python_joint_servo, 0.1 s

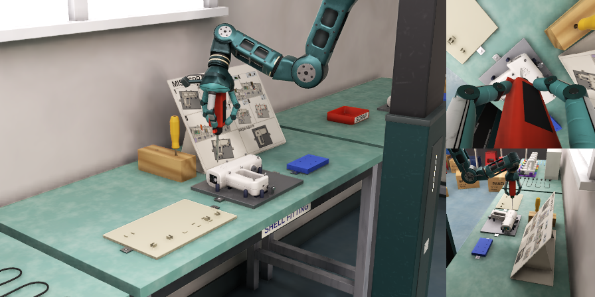R joints -10 12 103 42 -110 105, 417 131 213, 0 -1 -100, 21 -98 1, 39, tips 0 -23 150, 26 15 151, -25 15 152. Torso joints 820. Base. Camera -481 1586 674, 49 -82 -30, -86 -52 0
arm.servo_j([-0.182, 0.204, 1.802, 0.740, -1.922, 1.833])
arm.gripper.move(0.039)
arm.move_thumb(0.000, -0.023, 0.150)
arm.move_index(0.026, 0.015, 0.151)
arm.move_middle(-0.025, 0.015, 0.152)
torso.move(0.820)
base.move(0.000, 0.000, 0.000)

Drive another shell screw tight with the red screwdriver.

arm.servo_j([-0.194, 0.106, 1.923, 0.733, -1.901, 1.896])
arm.gripper.move(0.024)
arm.move_thumb(0.000, 0.002, 0.136)
arm.move_index(-0.011, -0.006, 0.128)
arm.move_middle(0.012, -0.006, 0.127)
